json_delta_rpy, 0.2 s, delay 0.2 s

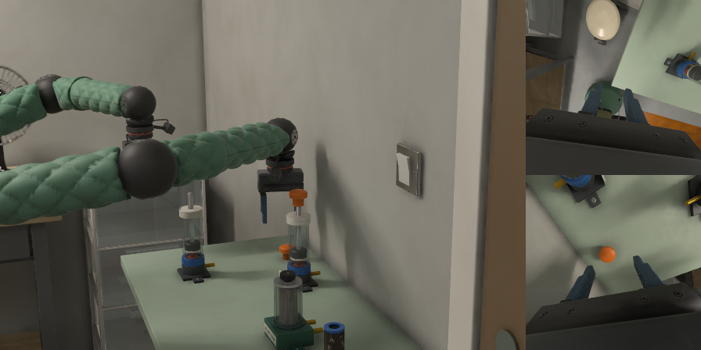R 964 -208 112, 0 0 -100, -94 34 0, 69. L 680 20 183, 0 0 -100, 0 -100 0, 38. Camera 156 -1962 724, 39 89 -25, 91 -40 -2

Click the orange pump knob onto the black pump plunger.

{"right": {"position": {"x": 1.3, "y": -0.2, "z": -13.7}, "rotation": {"roll": 0.2, "pitch": -0.3, "yaw": 1.1}}, "left": {"position": {"x": 0.0, "y": -0.1, "z": 0.0}}}
